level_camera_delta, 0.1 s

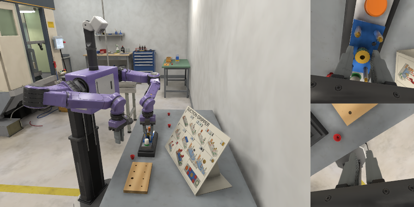R -197 526 916, 0 100 0, -47 0 -88, 18. L -55 600 1117, 0 100 0, 100 0 -6, 34. Base. Camera 689, -1 34 94, 100 2 0

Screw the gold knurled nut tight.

R500500500 L500500501500435500500 B500500500
